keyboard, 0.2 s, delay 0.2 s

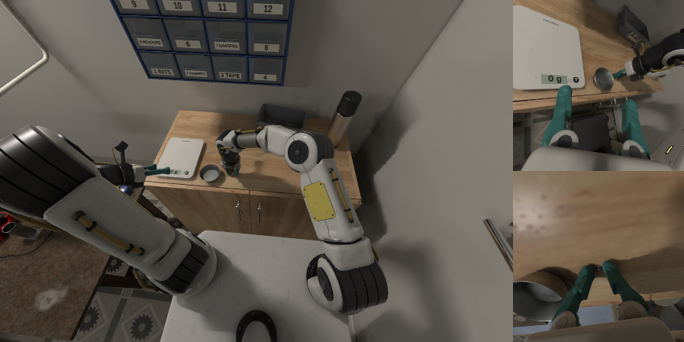R -100 679 443, -1 100 1, 100 1 -2, 14. L -331 537 362, 58 58 57, 82 -39 -43, 72. Camera 694, 0 83 55, 100 0 0

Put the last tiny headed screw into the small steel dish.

R> a1 r3 s5 i6 L> a1 s1
